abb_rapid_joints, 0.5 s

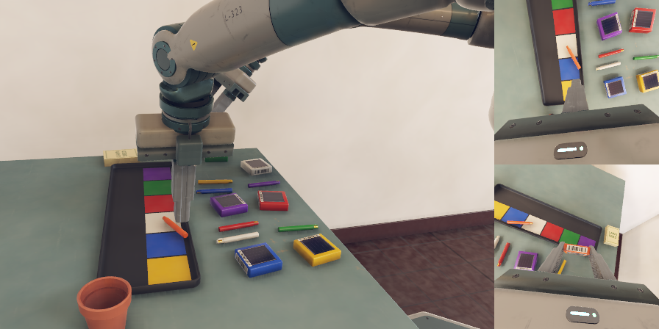R joints 94 -4 -103 74 -110 50 -143, 726 244 132, 46 40 -79, 76 -64 12, 59. L joints -53 114 33 96 110 -55 -33, 586 503 90, 15 -17 -97, -76 -65 0, 0. Torso joints 664. Camera 286 978 412, 35 -85 -39, -91 -40 6
T_ROB_R: MoveAbsJ [94.1,-4.2,-102.9,73.6,-110.2,49.8,-142.6], vmax, fine, tool0;
T_ROB_R: g_MoveTo 59.2;
T_ROB_L: MoveAbsJ [-52.7,114.2,32.6,96.2,110.4,-55.0,-32.7], vmax, fine, tool0;
T_ROB_L: g_MoveTo 0.0;
Set_torso [663.7];

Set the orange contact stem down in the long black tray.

T_ROB_R: MoveAbsJ [92.5,-8.5,-101.6,60.3,-102.8,51.3,-149.8], vmax, fine, tool0;
T_ROB_R: g_MoveTo 49.3;
T_ROB_L: MoveAbsJ [-54.2,113.8,30.6,92.7,111.1,-51.5,-30.4], vmax, fine, tool0;
